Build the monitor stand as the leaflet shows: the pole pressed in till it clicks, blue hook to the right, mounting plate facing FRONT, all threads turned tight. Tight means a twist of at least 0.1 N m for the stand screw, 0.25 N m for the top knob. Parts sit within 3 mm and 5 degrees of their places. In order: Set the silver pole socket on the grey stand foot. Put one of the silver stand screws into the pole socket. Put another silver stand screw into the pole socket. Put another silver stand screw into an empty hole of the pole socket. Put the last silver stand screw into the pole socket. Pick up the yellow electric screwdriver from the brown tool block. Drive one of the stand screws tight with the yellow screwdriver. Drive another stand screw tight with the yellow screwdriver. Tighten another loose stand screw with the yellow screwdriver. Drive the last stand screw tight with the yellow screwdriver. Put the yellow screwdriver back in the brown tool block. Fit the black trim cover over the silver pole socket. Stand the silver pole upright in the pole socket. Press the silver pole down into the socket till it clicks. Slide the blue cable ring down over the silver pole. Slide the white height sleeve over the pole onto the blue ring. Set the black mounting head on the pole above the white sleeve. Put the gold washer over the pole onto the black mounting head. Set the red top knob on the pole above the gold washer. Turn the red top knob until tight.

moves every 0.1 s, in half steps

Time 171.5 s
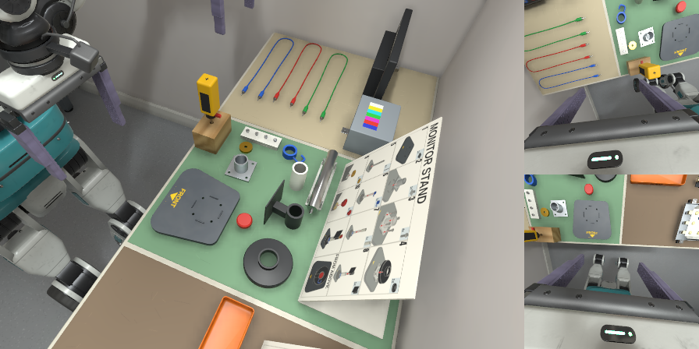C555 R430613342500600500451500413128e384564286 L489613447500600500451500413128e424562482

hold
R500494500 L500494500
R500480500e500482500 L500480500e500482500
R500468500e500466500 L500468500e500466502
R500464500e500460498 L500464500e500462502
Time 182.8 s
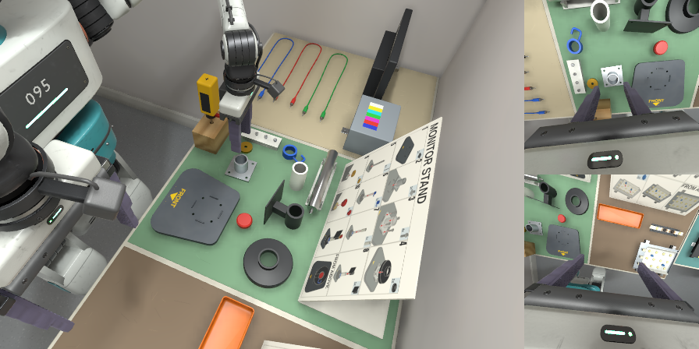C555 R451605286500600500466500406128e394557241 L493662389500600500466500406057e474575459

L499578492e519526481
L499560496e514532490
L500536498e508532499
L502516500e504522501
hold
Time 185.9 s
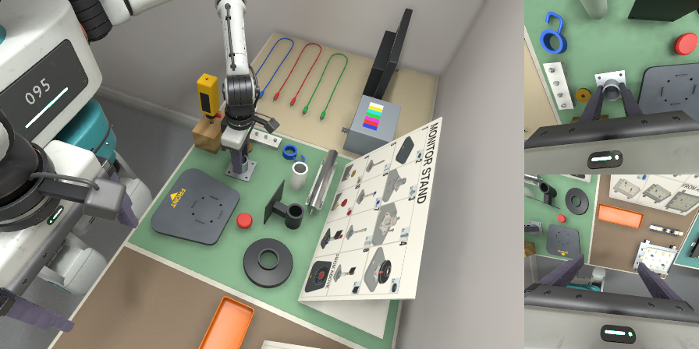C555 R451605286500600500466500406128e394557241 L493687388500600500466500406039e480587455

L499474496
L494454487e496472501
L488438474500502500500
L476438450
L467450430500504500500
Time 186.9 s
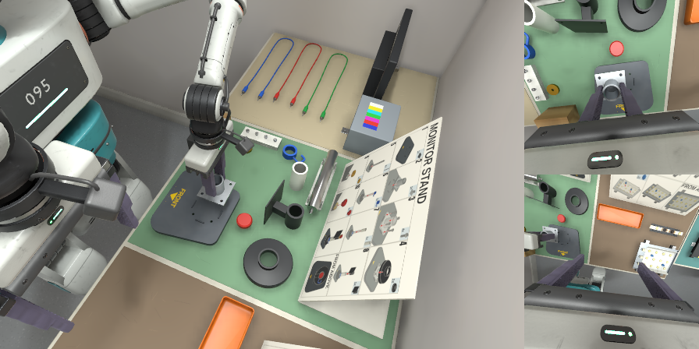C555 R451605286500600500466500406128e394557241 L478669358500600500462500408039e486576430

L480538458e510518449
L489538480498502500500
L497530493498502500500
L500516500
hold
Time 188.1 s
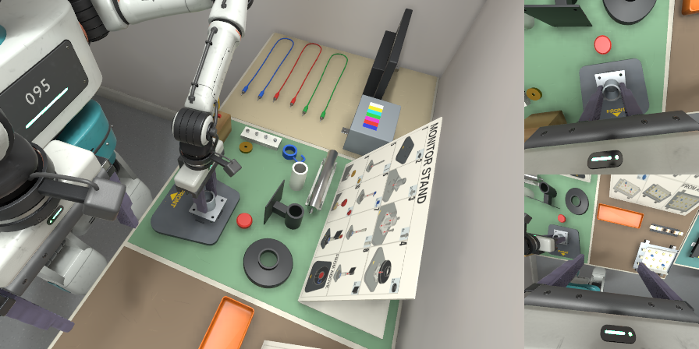C555 R451605286500600500466500406128e394557241 L473679353500600500460500408039e488581421

L488520500
L496518501
L500514500
L500512500
hold
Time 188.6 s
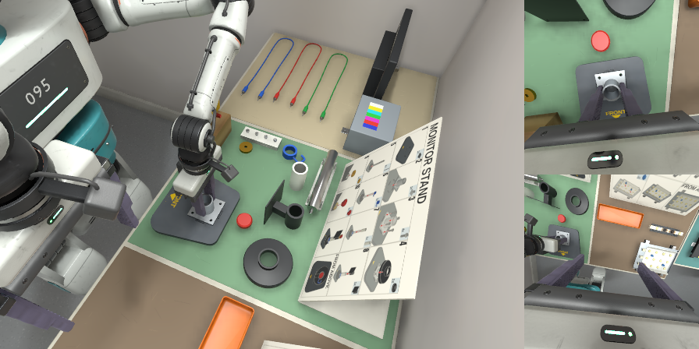C555 R451605286500600500466500406128e394557241 L472683354500600500460500408039e489583420

hold
L500502500500500500500
hold
hold
L500502500500500500514
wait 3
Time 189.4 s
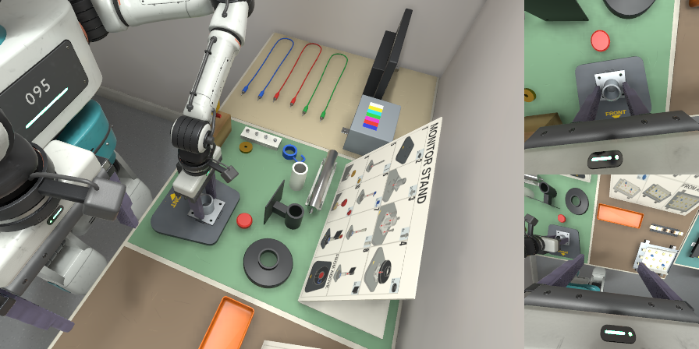C555 R451605286500600500466500406128e394557241 L471683354500600500460500408053e489584419

hold
hold
L500486500
L502470500
L504448511500504500500e493466521
L508434526500510500468e489458543
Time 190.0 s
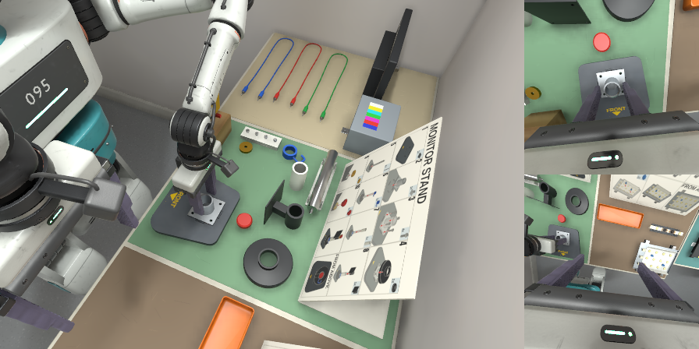C555 R451605286500600500466500406128e394557241 L472677354500600500459500409053e488580422

L518436550500512500500e485466568
L529450573502512500500e480478590
L532468588502512502500e473492603
L535484597502512500500e467504604
L537496599502512500500e462512601
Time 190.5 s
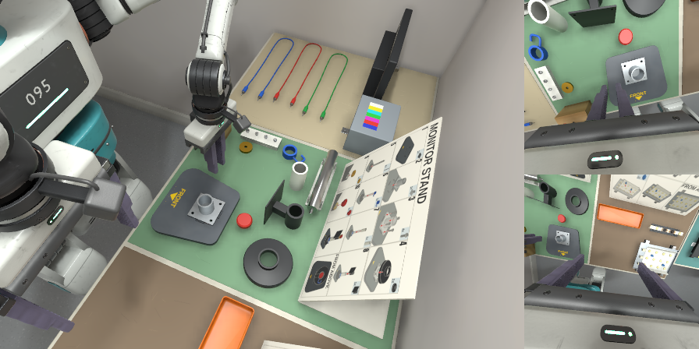C555 R451605286500600500466500406128e394557241 L480665374500600500449500414021e481575446

L535502597502512500500e457518594
L532508588502512500500e456522582
L531510582502512500500e456522572
L532514580502510498500e455524564
L533518584502510498500e452526561
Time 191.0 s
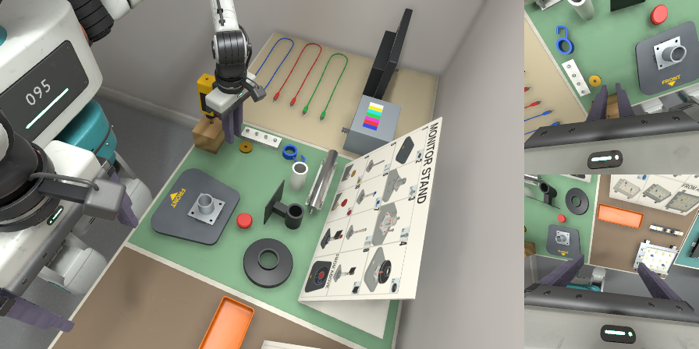C555 R451605286500600500466500406128e394557241 L489667399500600500440500420021e469582469

L533524586500512500500
L533532586500512500500
L526546575502512500500
L521552556502510498500
L511546530502506498500
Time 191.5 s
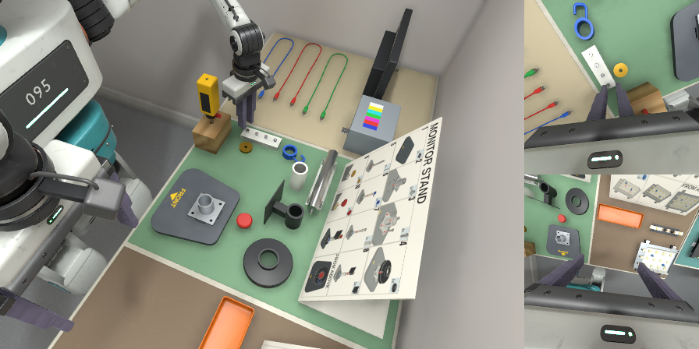C555 R451605286500600500466500406128e394557241 L496677419499600499432499427021e457590481

L504534511
L502516500
hold
hold
hold
hold
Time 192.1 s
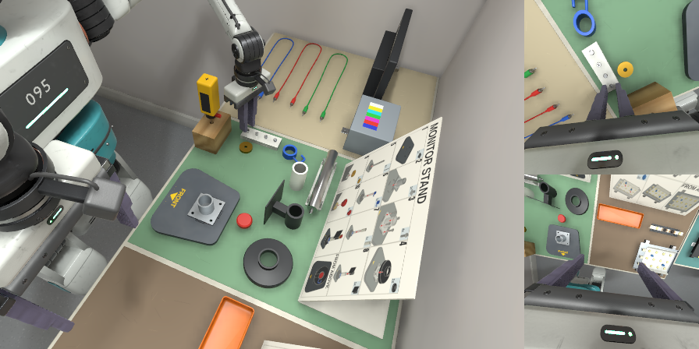C555 R451605286500600500466500406128e394557241 L497682421500600500431500428021e458591480

L500510498
L502520498500502500500e504512501
L500522500e502516500
L500518500
L502510498
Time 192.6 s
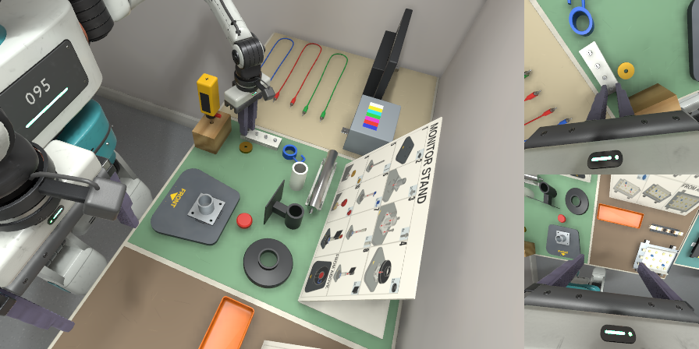C555 R451605286500600500466500406128e394557241 L497686420500600500430500428021e459593480

L500504500
hold
L498500500498500500480
hold
hold
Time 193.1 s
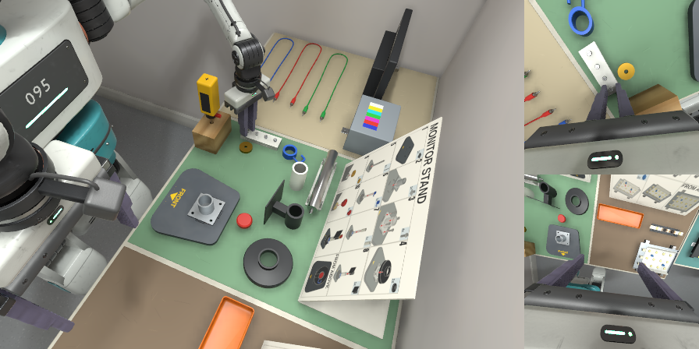C555 R451605286500600500466500406128e394557241 L497687420500600500430500428017e458593480

hold
hold
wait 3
L500488500
L500474498
L495458491500504500500
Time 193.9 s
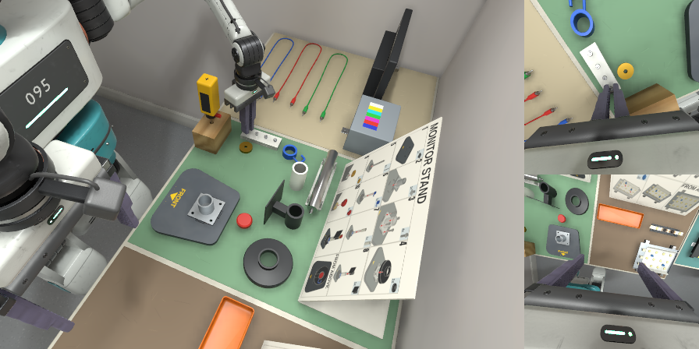C555 R451605286500600500466500406128e394557241 L497685420500600499430500428010e458593480

L489448478502508500500
L477448452502512500500
L465452428500516500500
L459462416500518500500
L459472414500516502500e550470451
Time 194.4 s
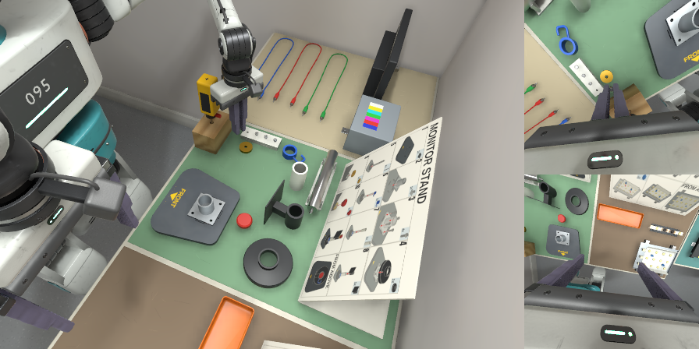C555 R451605286500600500466500406128e394557241 L490671406501600500422501437010e464589475

L463482425500514502500
L471486441500512502500
L474490449498510502500
L476492450498508500500
L471492441498510500500
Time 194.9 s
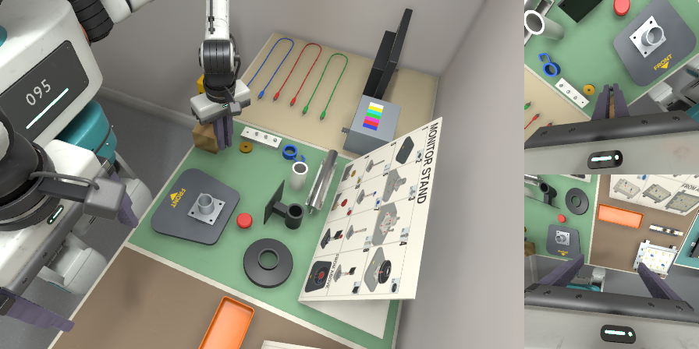C555 R451605286500600500466500406128e394557241 L482667389500600500416500446010e475584462

L465492430500512500500
L461496417500516500500e543480412
L458502410500518502500
L460516419498516502500
L468534436498512500500
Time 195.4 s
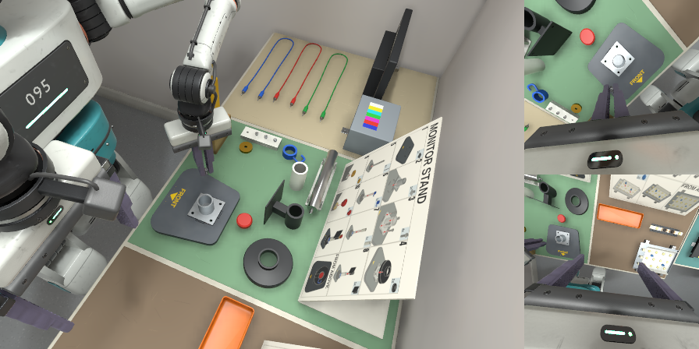C555 R451605286500600500466500406128e394557241 L471667367500600501409500459010e485581438

L482548463498508500500
L494554485498506500500
L501548496
L500534500
L500518500
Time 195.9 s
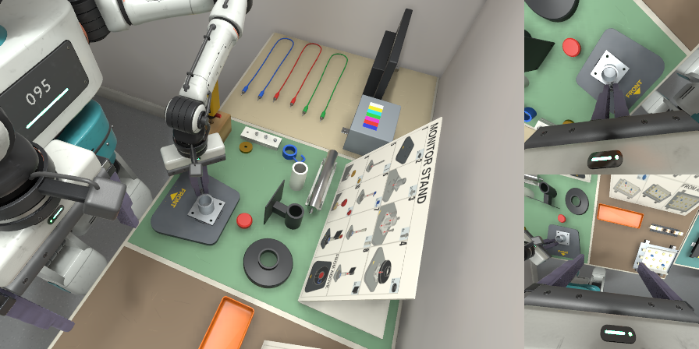C555 R451605286500600500466500406128e394557241 L468679362500600500407500463010e488588430

hold
hold
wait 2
L500508502
L500514502
L500518502e501500494
